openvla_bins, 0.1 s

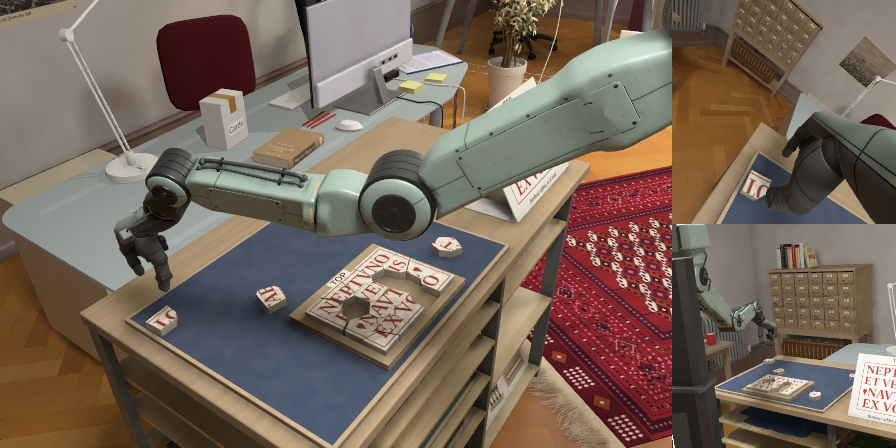R -336 92 1066, 5 84 55, -77 -32 56, 35, tips 20 19 149, 20 93 150, 8 53 90, -13 48 80. Base. Camera 777, -5 -84 -55

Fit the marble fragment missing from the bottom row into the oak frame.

129 136 133 128 128 128 76 128 128 128 128 128 128 128 128 128 128 128 128 128 128 128
